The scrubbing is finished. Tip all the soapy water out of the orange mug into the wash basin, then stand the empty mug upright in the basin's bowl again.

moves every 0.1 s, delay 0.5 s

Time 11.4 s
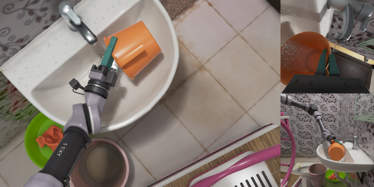C582 R479698320528514595474406522007e450618194

R503497496501503505500
R505496493503507510500
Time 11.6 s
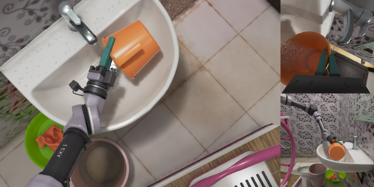C582 R478699320527514595470407522007e450620193

R507496490505510515500
R508496487507513521500
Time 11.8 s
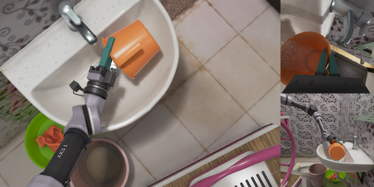C582 R478699320527514595470407522007e450620193

R509496485508516525500
R510496483509518528500
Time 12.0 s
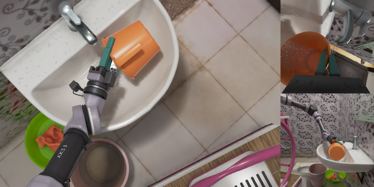C582 R478698319528514595473406522007e450619193

R511497482509519529500
R511499482509520530500
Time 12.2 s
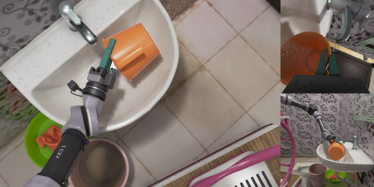C582 R479698318532514594481404521007e450618193

R509500482509520530500
R508502483510519530500e502474515
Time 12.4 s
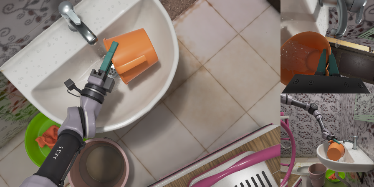C582 R481697314540515590504401515007e449613195

R508503483510519530500e503475515
R508506484509519530500e503477514
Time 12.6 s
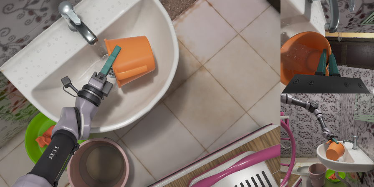C582 R482697312547518587521403509007e449611196

R507508485509519530500
R506511487509519530500
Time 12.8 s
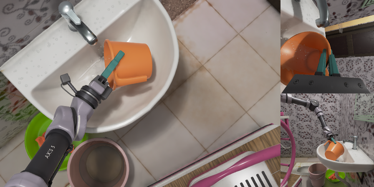C582 R485697307556525579547412495007e449603199

R505512488509519530500
R504516489509519530500
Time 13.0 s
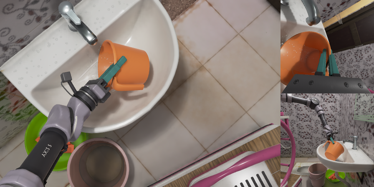C582 R486698303560532573563425481007e449597202

R501518490509519530500
R502521492509518528500
